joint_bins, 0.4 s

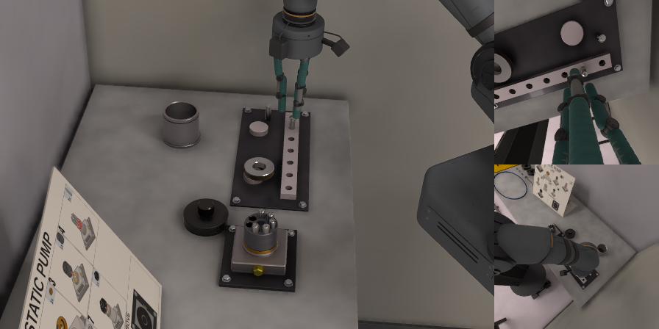R joints 15 -40 43 93 -13 51 -70, 579 138 934, -1 0 -100, 99 -14 -1, 26. Torso joints 811. Camera -591 926 1880, 68 -40 -62, -49 -87 3

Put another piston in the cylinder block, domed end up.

130 131 136 122 130 125 113 53 128
